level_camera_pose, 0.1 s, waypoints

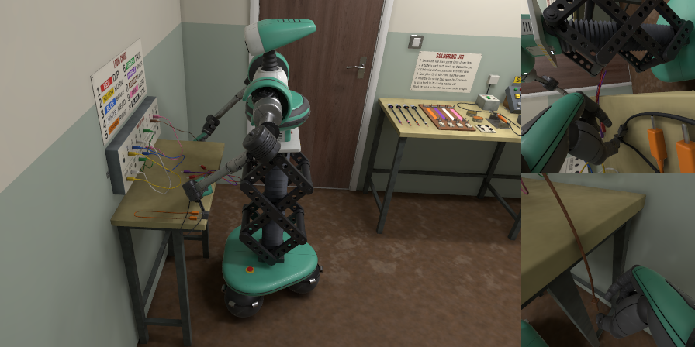R -300 1085 1932, 19 82 -54, -96 5 -26, 13, tips 15 27 125, 15 66 125, 6 44 74, -10 40 66, -22 39 60. L -231 934 1332, -51 66 54, -73 0 -69, 10, tips 15 -29 124, 15 -65 125, 7 -43 74, -10 -40 66, -21 -39 59. Base. Camera 1768, 2 52 85, 100 -4 0
R425771733519582446404505474013t500500500i500500500m500500500r500500500l500500500 L442734583449566554427500431010t500500500i500500500m500500500r500500500l500500500 B500500500

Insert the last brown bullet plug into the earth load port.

R426771730518582446403505475013t499499500i499500500 Li501501500r500500499l499500500
